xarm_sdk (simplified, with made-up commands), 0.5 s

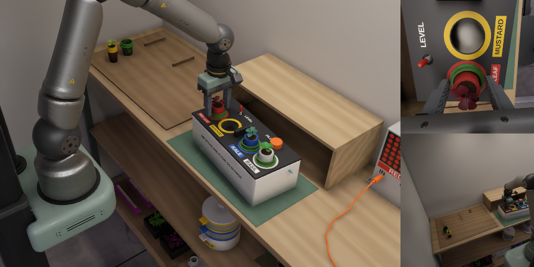R 491 -60 127, -1 0 -100, -100 0 1, 56. Base. Camera -201 -912 921, 46 62 -63, 80 -59 0
arm.set_servo_cartesian([491.5, -60.1, 126.7, 179.7, -0.2, -90.0])
arm.set_gripper_position(429)
base.move(0.0, 0.0, 0.0)

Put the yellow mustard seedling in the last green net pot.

arm.set_servo_cartesian([490.2, -39.1, 182.7, 179.9, -0.7, -82.4])
arm.set_gripper_position(406)
base.move(0.0, -0.2, 0.0)
